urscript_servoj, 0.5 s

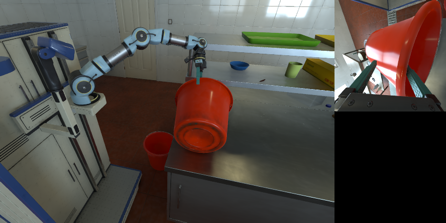R joints 43 58 -33 51 -11 86 35, 378 -746 1155, -60 -12 -79, 79 -18 -58, 78. Torso joints 784. Camera -553 -766 1570, 81 19 -56, 23 -97 1
servoj([0.7512, 1.0105, -0.5691, 0.8958, -0.1875, 1.5045, 0.6118])
rq_move(5)
set_torso([0.784])

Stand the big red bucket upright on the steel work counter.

servoj([0.7429, 1.1140, -0.6343, 0.7923, -0.2819, 1.6552, 0.6051])
rq_move(6)
